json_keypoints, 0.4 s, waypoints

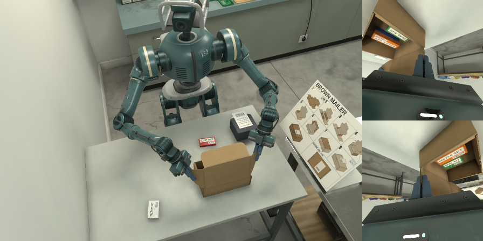R 594 -145 149, 43 46 -78, -81 57 -12, 2. L 584 156 152, 48 -43 -76, 75 65 12, 2. Base. Camera 1217 -277 1284, -64 11 -76, 25 96 -8
{"right": {"points": [542.5, -200.5, 242.7, 603.4, -151.7, 150.7, 585.1, -139.0, 148.2]}, "left": {"points": [526.3, 206.8, 244.0, 592.7, 162.8, 153.5, 576.1, 148.5, 150.9]}, "base": [0.0, 0.0, 0.000]}

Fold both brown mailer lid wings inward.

{"right": {"points": [515.8, -174.8, 239.1, 588.0, -141.8, 148.6, 575.8, -125.9, 146.9]}, "left": {"points": [501.6, 177.6, 239.9, 578.8, 151.6, 151.2, 568.5, 134.5, 149.5]}}
